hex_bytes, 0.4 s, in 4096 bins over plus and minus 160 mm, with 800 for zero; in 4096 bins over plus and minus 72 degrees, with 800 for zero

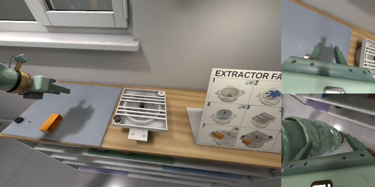R 222 685 -95, -49 83 26, 80 31 51, 110. L -335 301 323, 20 80 56, 98 -18 -10, 42. Base. Head 7 44. Camera 1246, 0 70 72, 100 0 0

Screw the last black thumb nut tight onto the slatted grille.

80080080080080080000079D33A75E8D681C6D69E8800800800800800
